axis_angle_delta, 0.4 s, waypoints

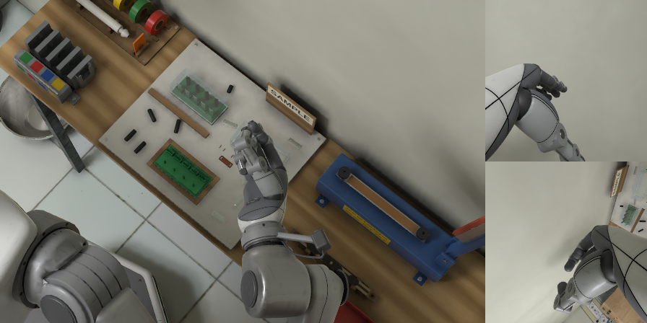R 363 -350 590, 57 69 44, 60 2 -80, 10, tips 17 32 122, 18 69 124, 7 47 81, -11 43 72. L 442 53 698, 36 -89 -28, -91 -26 -33, 104, tips 9 10 133, 25 -112 135, 7 -113 135, -11 -113 131. Camera -13 -516 1665, 29 13 -95, 44 -90 1

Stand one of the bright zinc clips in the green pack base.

right position: 5.1 -10.2 -8.7; rotation: 0.96 0.23 -0.17 61.3; thumb: 0.0 0.0 0.0; index: 0.0 0.0 0.0; middle: 0.0 0.0 0.0; ring: 0.0 0.0 0.0
left position: 0.0 0.0 0.0; rotation: -0.72 -0.68 -0.13 0.1
